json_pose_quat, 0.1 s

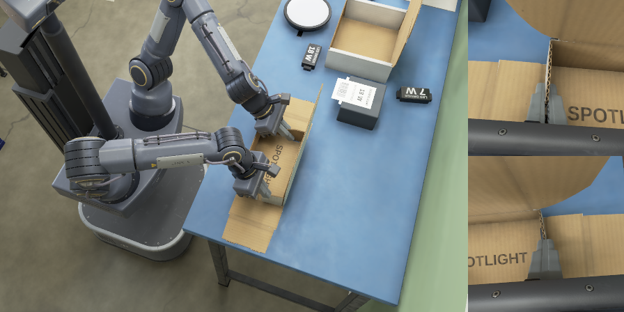R 557 -108 67, 42 0 -91, 0 -100 0, 0. L 560 106 21, 65 1 -76, 1 -100 0, 2. Base. Camera 675 -559 1197, -19 41 -89, 93 36 -3
{"right": {"position": [0.557, -0.108, 0.067], "rotation": [0.001, -0.976, -0.001, -0.217], "gripper": 0.000}, "left": {"position": [0.560, 0.106, 0.021], "rotation": [0.002, -0.938, -0.004, -0.347], "gripper": 0.002}, "base": [0.000, 0.000, 0.000]}

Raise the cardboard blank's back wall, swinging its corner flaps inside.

{"right": {"position": [0.554, -0.122, 0.083], "rotation": [0.002, -0.977, -0.001, -0.213]}, "left": {"position": [0.561, 0.107, 0.012], "rotation": [0.000, -0.935, -0.003, -0.354], "gripper": 0.000}}
